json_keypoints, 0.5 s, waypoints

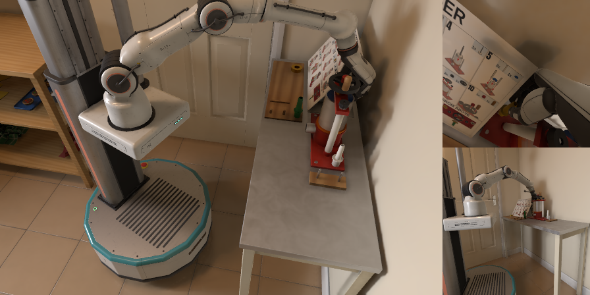R 664 537 876, -16 -7 -98, 90 41 -18, 8, tips 21 52 177, 34 83 178, 9 79 177, -14 59 84, -30 57 76. Base. Camera 827 -538 1594, -40 58 -71, 83 56 -1
{"arm": {"points": [683.0, 546.3, 993.8, 651.1, 531.8, 878.2, 676.1, 543.1, 873.3], "thumb": [21.4, 51.8, 176.5], "index": [34.0, 83.3, 178.2], "middle": [8.8, 78.7, 177.3], "ring": [-13.9, 59.1, 84.3], "little": [-30.2, 57.4, 76.1]}, "base": [0.0, 0.0, 0.000]}

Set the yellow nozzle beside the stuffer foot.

{"arm": {"points": [683.0, 546.0, 994.0, 651.7, 531.8, 878.3, 675.2, 542.5, 873.6], "thumb": [22.3, 53.6, 175.7], "index": [33.3, 80.7, 177.2], "middle": [8.8, 79.4, 177.8], "ring": [-13.9, 58.2, 86.6], "little": [-29.7, 56.6, 78.4]}, "base": [0.0, -0.1, 0.000]}
